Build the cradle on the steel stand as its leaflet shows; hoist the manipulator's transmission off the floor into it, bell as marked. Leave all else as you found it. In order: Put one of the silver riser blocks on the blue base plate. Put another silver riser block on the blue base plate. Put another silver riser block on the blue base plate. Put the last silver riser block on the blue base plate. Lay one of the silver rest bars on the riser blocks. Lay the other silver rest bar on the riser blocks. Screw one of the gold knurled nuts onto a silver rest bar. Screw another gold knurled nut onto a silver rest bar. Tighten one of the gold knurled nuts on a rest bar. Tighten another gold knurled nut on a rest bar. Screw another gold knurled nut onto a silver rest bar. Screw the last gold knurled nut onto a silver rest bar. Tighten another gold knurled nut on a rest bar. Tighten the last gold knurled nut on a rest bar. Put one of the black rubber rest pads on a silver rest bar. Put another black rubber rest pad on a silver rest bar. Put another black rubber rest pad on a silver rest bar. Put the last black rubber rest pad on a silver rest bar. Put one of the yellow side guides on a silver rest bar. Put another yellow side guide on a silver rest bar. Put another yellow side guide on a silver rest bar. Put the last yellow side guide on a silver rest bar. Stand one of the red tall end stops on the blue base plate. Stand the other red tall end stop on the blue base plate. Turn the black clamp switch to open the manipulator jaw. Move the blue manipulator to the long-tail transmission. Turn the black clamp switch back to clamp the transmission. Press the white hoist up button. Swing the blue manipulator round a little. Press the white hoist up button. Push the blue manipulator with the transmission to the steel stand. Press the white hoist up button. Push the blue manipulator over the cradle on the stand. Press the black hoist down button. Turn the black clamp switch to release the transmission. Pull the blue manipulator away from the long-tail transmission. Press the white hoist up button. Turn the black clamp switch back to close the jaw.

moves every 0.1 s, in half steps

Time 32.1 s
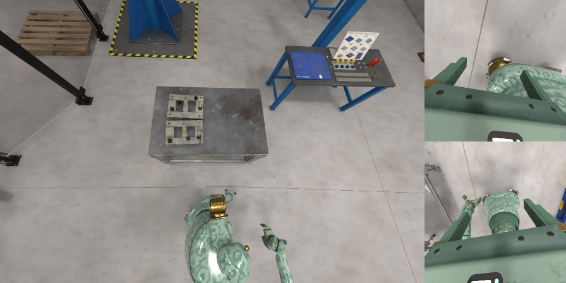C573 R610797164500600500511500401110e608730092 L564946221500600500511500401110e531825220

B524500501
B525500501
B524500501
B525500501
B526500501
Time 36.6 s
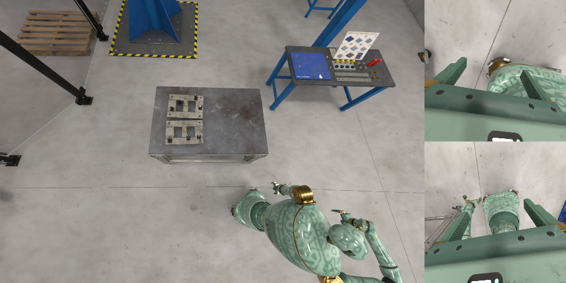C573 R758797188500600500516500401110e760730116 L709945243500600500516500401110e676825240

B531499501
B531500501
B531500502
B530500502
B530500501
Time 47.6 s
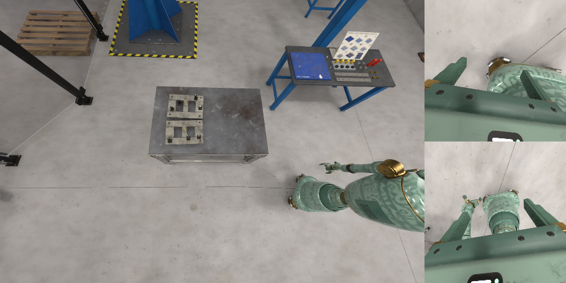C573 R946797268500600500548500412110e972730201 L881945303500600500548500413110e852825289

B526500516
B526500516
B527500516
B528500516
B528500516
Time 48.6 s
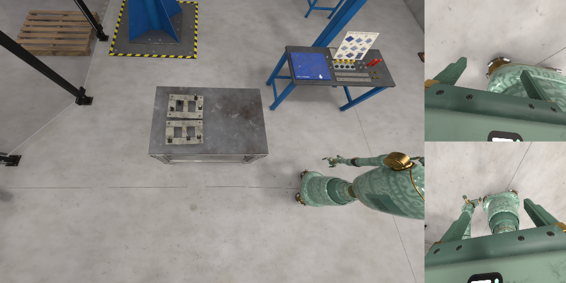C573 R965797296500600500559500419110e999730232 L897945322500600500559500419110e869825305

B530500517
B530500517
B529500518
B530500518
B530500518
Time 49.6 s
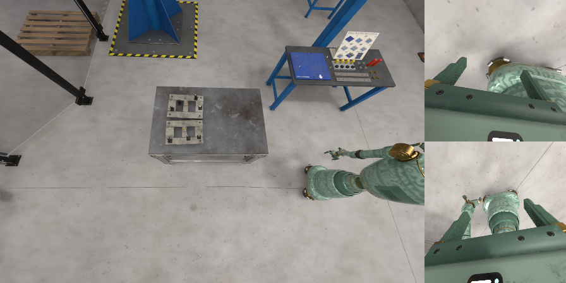C573 R982797329500600500570500428110e999730270 L911945345500600500570500429110e886825324

B532500519
B531500519
B531500519
B532500518
B532500519
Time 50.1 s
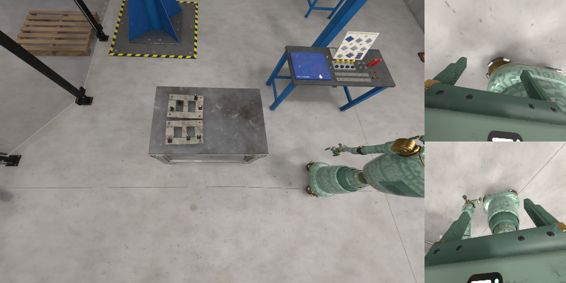C573 R989797347500600501575500434110e999730291 L917945358500600500575500434110e894825335

B532500519
B532500519
B532500519
B532500519
B532500519
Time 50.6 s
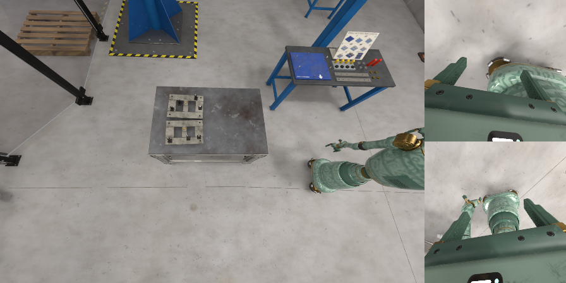C573 R995797365500600500580500439110e999730314 L922945371500600500580500440110e900825346

B532500519
B531500519
B532500519
B532500518
B532500519
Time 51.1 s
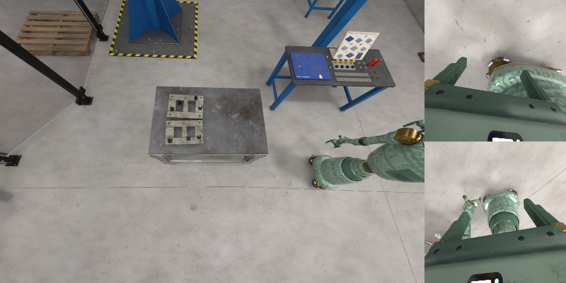C573 R999797384500600500584500445110e999730336 L926946385500600500584500446110e906825359

B531500519
B532500519
B532500519
B532500519
B532500519
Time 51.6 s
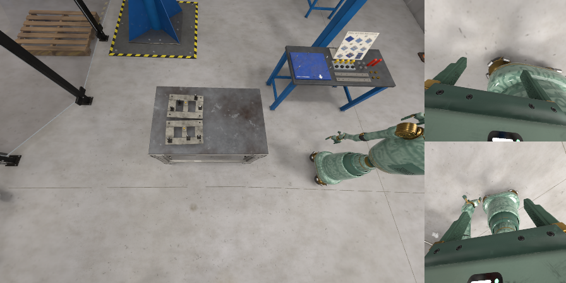C573 R999797404500600500588500452110e999730360 L929945399500600500588500452110e911825371

B531500519
B531500518
B531500518
B531500518
B531500518
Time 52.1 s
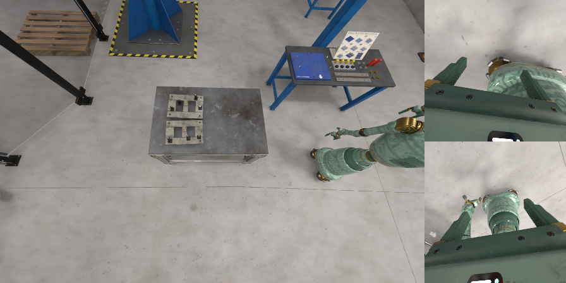C573 R999797422500600500591500458110e999730383 L931945412500600500591500458110e915825383

B531500519
B530500518
B530500518
B530500518
B530500518
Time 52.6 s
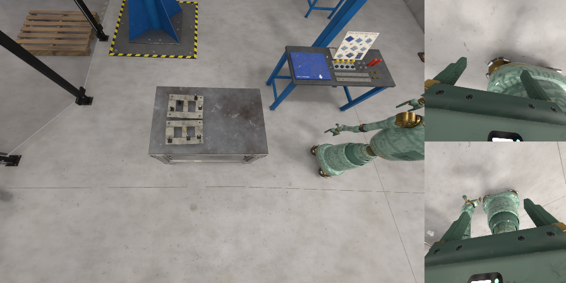C573 R999797441500600500594500465110e999730406 L932946426500600500594500465110e918825396

B529500517
B529500517
B529500517
B529500517
B528500517
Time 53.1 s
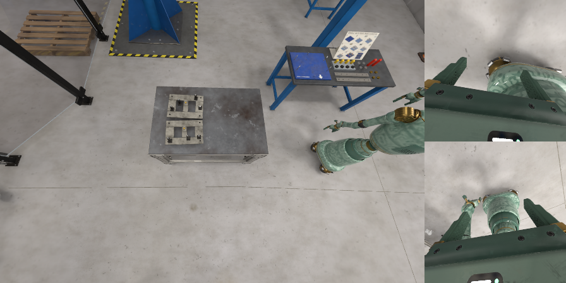C573 R999797459500600500596500471110e999730428 L932946439500600500596500471110e920825408

B528500517
B528500516
B528500516
B527500516
B526500516
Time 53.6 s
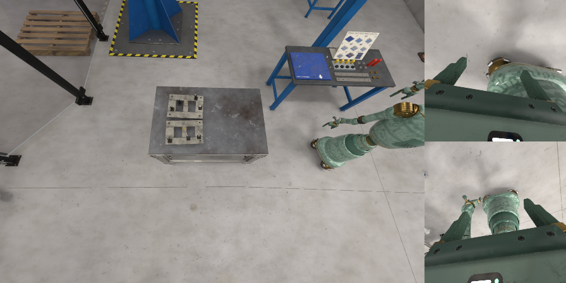C573 R999797475500600500597500477110e999730449 L931946451500600500597500477110e922825420

B526500516
B526499516
B525499515
B526500515
B525500515
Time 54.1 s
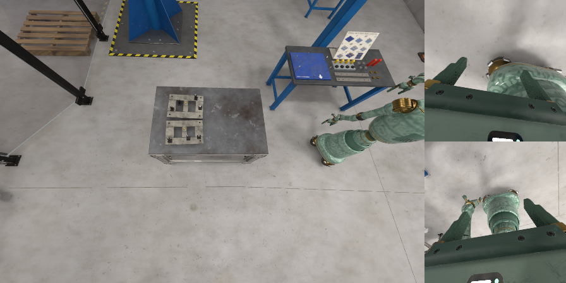C573 R997797491500600500599500483110e999730469 L930945462500600500599500483110e922825430

B524500514
B524500514
B524500514
B523500514
B522500513
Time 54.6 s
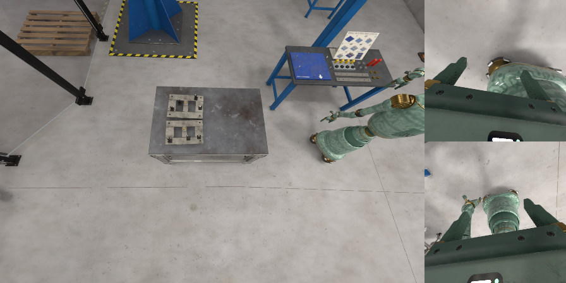C573 R994797505500600500599500489110e999730487 L928946472500600500599500489110e922825440

B523500513
B522500513
B521500513
B521500513
B520500512
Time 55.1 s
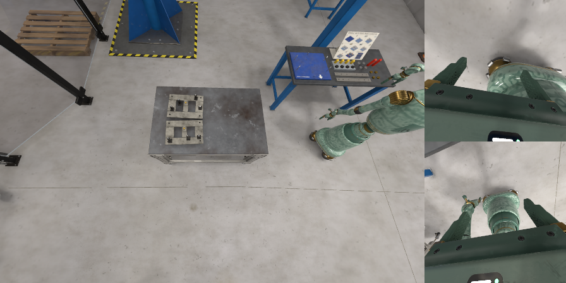C573 R990797517500600500600500494110e999730503 L925945482500600500600500494110e921825450

B519500511
B520500512
B519500511
B518500511
B518500511
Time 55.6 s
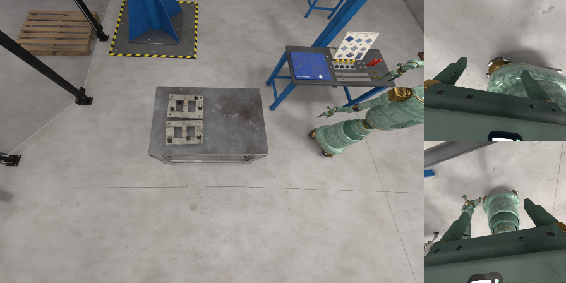C573 R986797528500600500600500498110e999730517 L923945490500600500600500498110e920825457

B517499510
B516499509
B516500509
B516500509
B515500509
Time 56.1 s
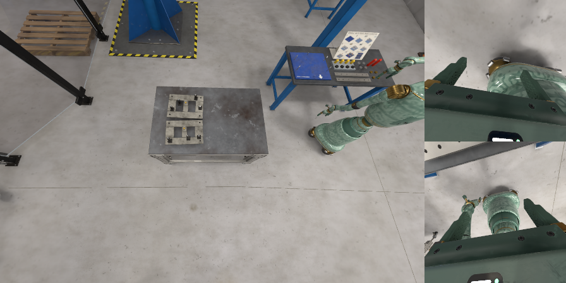C573 R982797537500600500600500502110e999730529 L921946497500600500600500502110e920825464

B514500509
B514500508
B513500508
B512500508
B512500507
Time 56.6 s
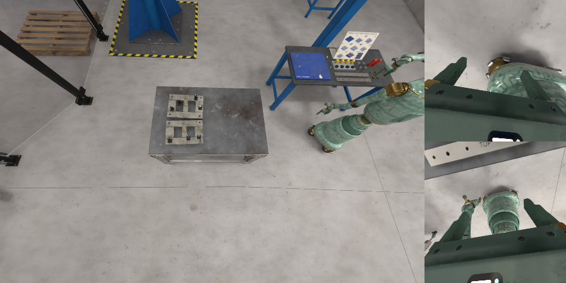C573 R979797544500600500600500505110e999730539 L919945502500600500600500505110e918825470

B512500507
B511500507
B510500506
B510500505
B509500505
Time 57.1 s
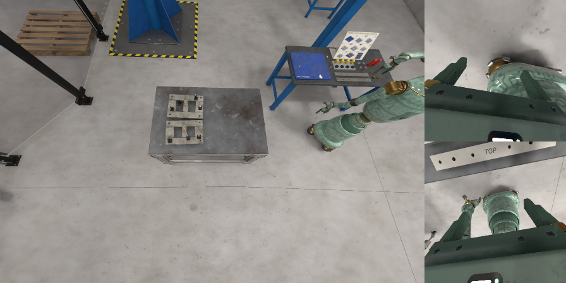C573 R976797550500600500600500507110e999730546 L917945506500600500600500507110e917825474

B508500505
B508499505
B507499504
B506500504
B506500504
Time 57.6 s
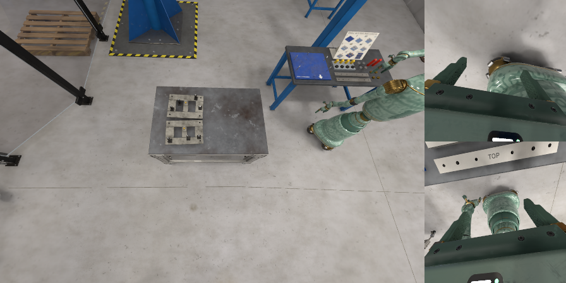C573 R974797554500600500600500509110e999730552 L916945509500600500600500509110e917825477

B505500503
B504500502
B504500502
B504500502
hold
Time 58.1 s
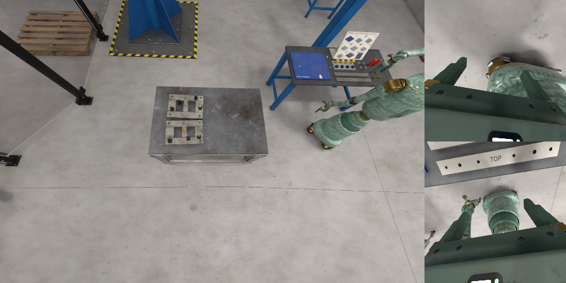C573 R973797556500600500600500510110e999730555 L915946511500600500600500510110e916825479

B502500501
hold
hold
hold
L501498493
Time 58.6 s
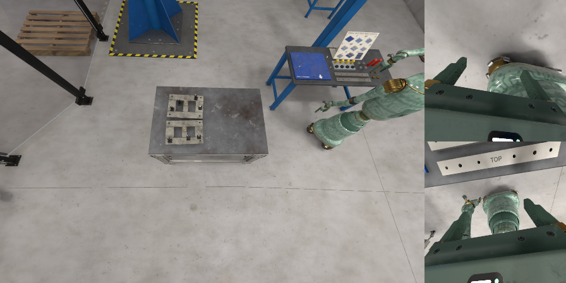C573 R973797557500600500600500510110e999730555 L915945511500600500599500510110e916825480

L504500461
L508500426
L509498411
L508500410
L508500410
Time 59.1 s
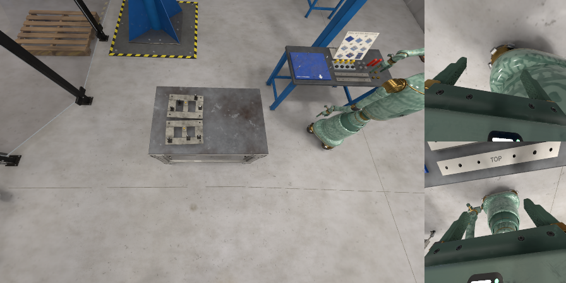C573 R973797557500600500600500510110e999730555 L917945490500600500599500510110e916826460

L510500417
L507500448
hold
hold
hold
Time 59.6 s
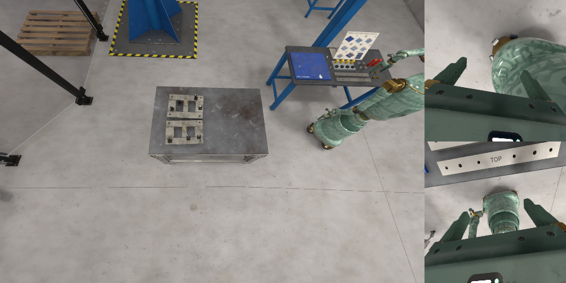C573 R973797557500600500600500510110e999730555 L918946481500600500599500510110e917825451

R541506511512500502460
R579512525521500502460
R592514528524498502460
R592514528524498502479
R590514526527500502500
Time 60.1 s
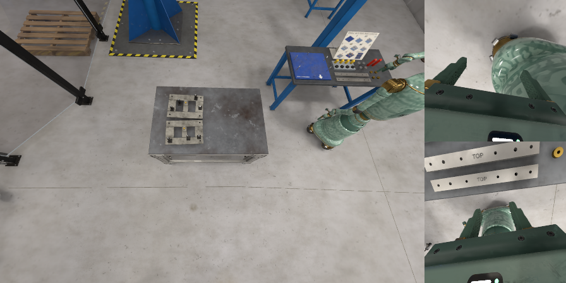C573 R994800564497598521599501511056e999729551 L918946481500600500599500510110e917825451

R590512526527500502500
R592512528524500502500
R590514526524500502500
R590512526526500501500
R583510526524500499500
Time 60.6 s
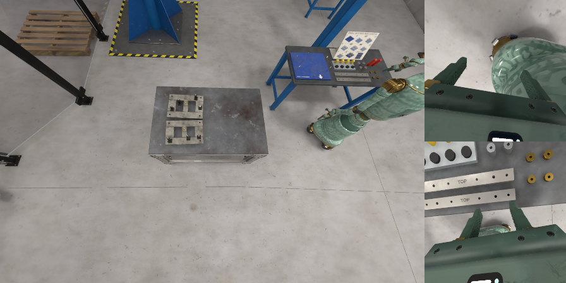C573 R999804571495590544599500511056e999732538 L918946481500600500599500510110e917825451

R550506516516500500500
R515502504
R500500500 L498500499
hold
hold
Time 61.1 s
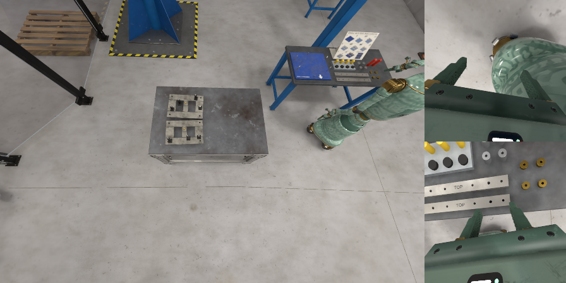C573 R999805572495588548599500511056e999734533 L918945481500600500599500510110e917825451

R498500499499500502500
R494504495496500505500
R488510490492502506500
R482512485488502511500
R473514480486502514500e499508504
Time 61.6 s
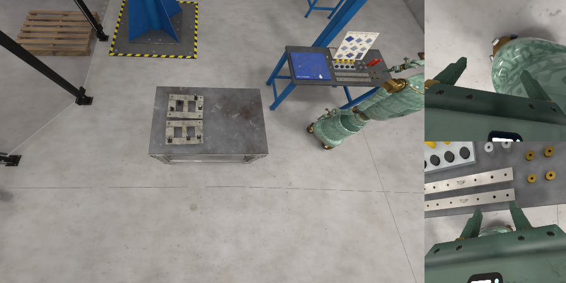C573 R999807570489590542599508510056e999736534 L918946481500600500599500510110e917825451

R465518473482504519500e494508508
R458518470478506523500e494510508
R452518464473508529500e499518504
R444514461469510534500e499518504
R437510457465514536500e496520507
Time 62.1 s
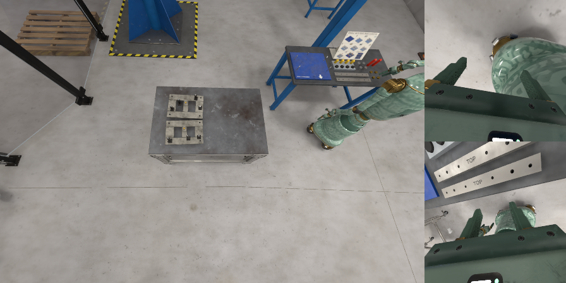C573 R999812561467592520594534497056e999739536 L918945481500600500599500510110e917825451

R430502456461516540500e494522508
R423494458457522545500e494526508
R419484463454528548500e494528508
R418470470450532550500e495532506
R418460483445536553500e496534505
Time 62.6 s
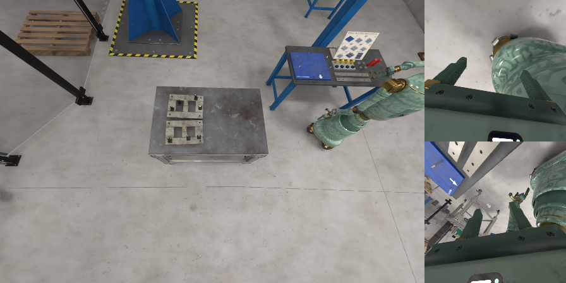C573 R985808551432573496566559454056e999746539 L918946481500600500599500510110e917825451

R420452498444542554500e493536505
R426444519441550555500e495540503
R437442541435556555500e493544502
R451446564434560554500e494544500
R470456585432566553500
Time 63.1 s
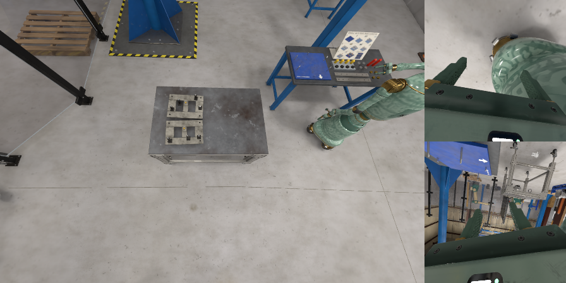C573 R968794562405530509502532405056e999756540 L918946481500600500599500510110e917825451

R492474603432572550500
R514496617432578547500
R537522623430580543500e492552491
R557546619427582540500e491556489
R556558610416582547500e479550498
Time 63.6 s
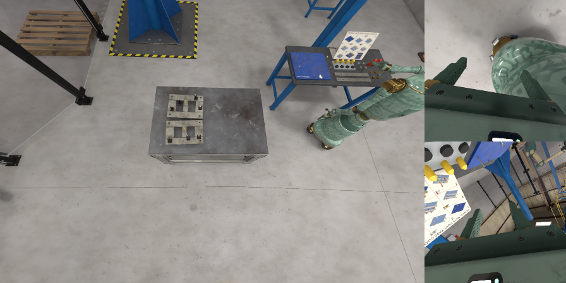C573 R976798594423516562438456435056e999769539 L918946481500600500600500510110e917824451

R532550590410574560500e463544510
R510540569409568570500e453540515
R500540552413564576500e450538516
R496546539416564575500e448538511
R494552526417566574500e447538510
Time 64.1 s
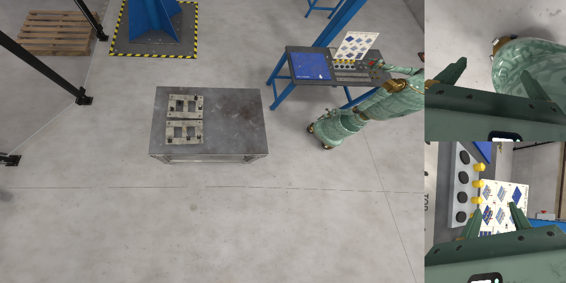C573 R978811610452537580481407532056e999780542 L918945481500600500599500510110e917825451

R497556513419568568500e450534507
R515560504421572556500e458528504
R539556497431568536500
R557548488440556515500
R562538479446546502500
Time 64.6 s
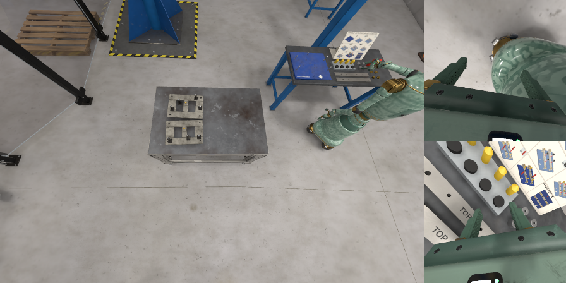C573 R987826609479573565547449572056e999787543 L918945481500600500599500510110e917825451

R560528472450536494500e494502500
R557520467454528493500e496502499
R550514459457522492500e498500499
R545506459461516491500e499500502
R538500461465512492500e497500503
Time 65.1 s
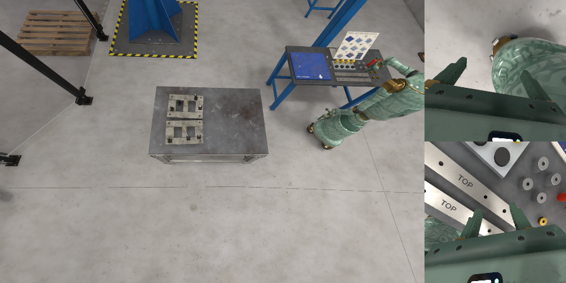C573 R999831599496594533562477575056e999787542 L918946481500600500600500510110e917825451

R531496463468508494500e499498502
R526492467470504495500e499498502
R524492471474502497500e499498502
R521490476478500495500e499500502
R517490480483498496500e499500502
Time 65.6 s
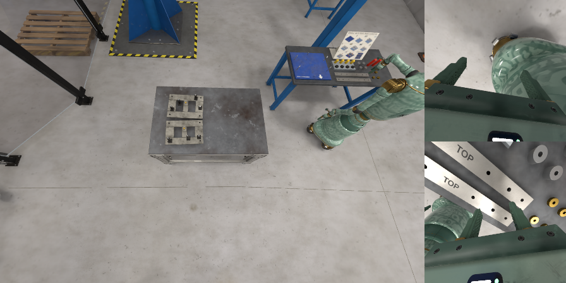C573 R999829590500600509564493577056e999787542 L918946481500600500600500510110e917825451

R511492483486498498500e499498502
R510492488487498500500e500498500
R509494489
R504496493496500499500
R503496497
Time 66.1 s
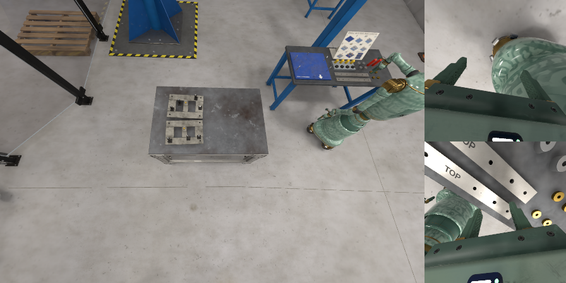C573 R999827588500600501563500578056e999787542 L918945481500600500599500510110e917825451

hold
hold
L475462511500504500460
L449424520500508500460
L442412519500510500460
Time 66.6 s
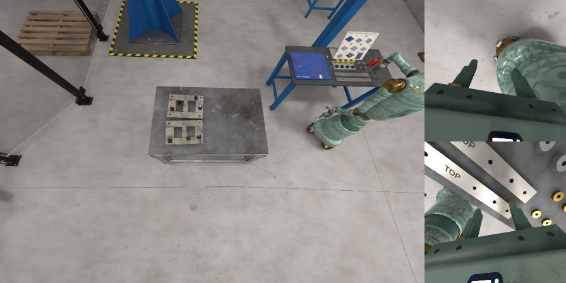C573 R999827588500600500563500578056e999786543 L911935484500600500600500506069e913822442

L442412522500510500484
L444414523500510500500
L442414522500510500500
L442412522500510500500
L444412523500510500500
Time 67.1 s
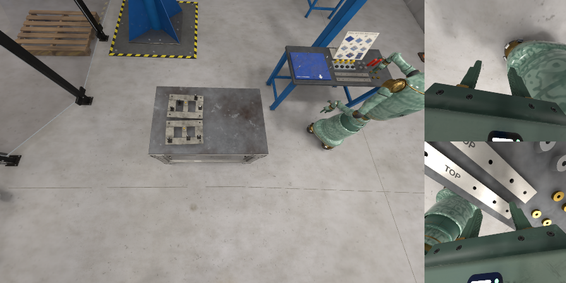C573 R999827588500600500563500578056e999786543 L896910490500600501600500496054e900815431

L448412524500510500500
L452408525500512500500
L460406526498512499500
L466404528498510499500
L471400531500512500500
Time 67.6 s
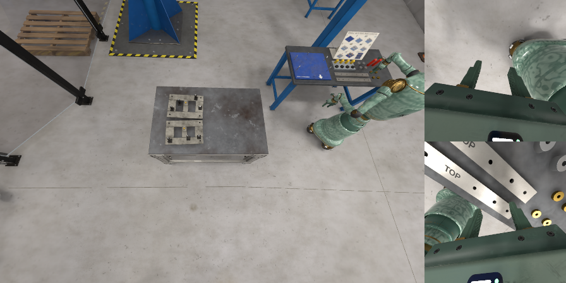C573 R999827588500600500563500578056e999786543 L884884498500600501599500486054e887808428

L481400531500512500500
L491398532500512500500
L499398536500512500500
L509400536498512499500
L517402535498512499500
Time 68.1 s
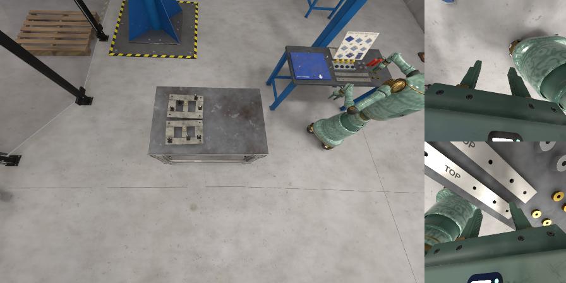C573 R999827588500600500563500578056e999786543 L884856507500600501597500474054e873802434

L526404538498514499500
L535406542498514499500e428464583
L541414548498514499500e436462601
L550422553498514499500e446462617
L557434556498512499500e468474625
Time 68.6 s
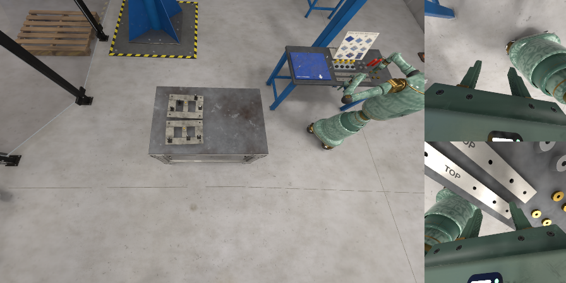C573 R999827588500600501563499578056e999786543 L896833520500600500592500462054e855792458

L562444563500512500500e490488630
L568456568501512498500e514502629
L576466572500510497500e531506628
L577478573500510497500e540498620
L578488571501510498500e545490611
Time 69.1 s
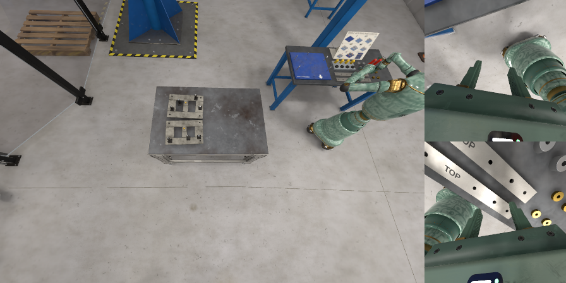C573 R999827588500600501563499578056e999786543 L915824539500600500588500452054e859791494

L580496573501508498500e557494600
L580502573501508498500e563498590
L581504571501508498500e568498581
L578504571501508498500e577504570
L580504573501510498500e587510561
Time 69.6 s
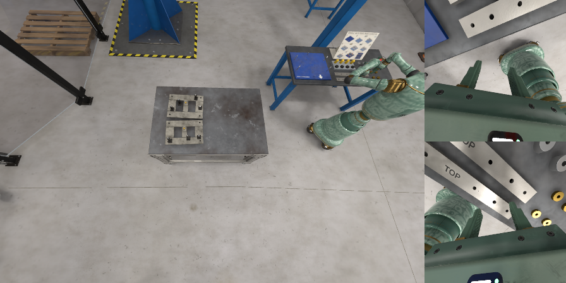C573 R999827588500600500563499578056e999786543 L937825559500600499584500445054e877790518

L581506571501510498500e592510552
L581506571501508498500e598508546
L581504571503508500500e604506538
L580504573503508500500
L575504569503508500500
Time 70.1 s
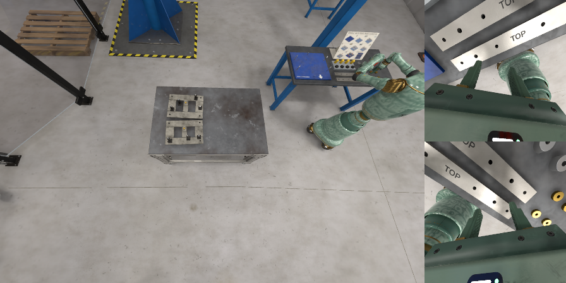C573 R999827588500600501563499578056e999786543 L959827579500600499579499439054e905790531

L547504540
hold
hold
hold
hold
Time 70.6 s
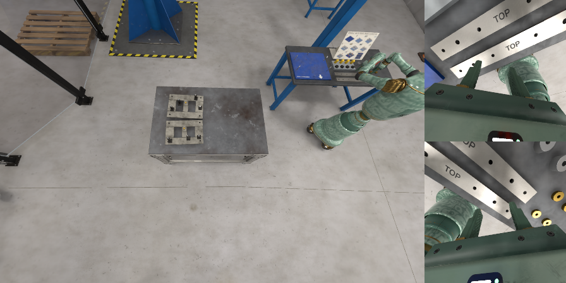C573 R999827588500600500563500578056e999786543 L963827582500600500578500438054e913789533

B502499500
L500498500 B504496499
R500500500 B506493498
B509491497
B512489496
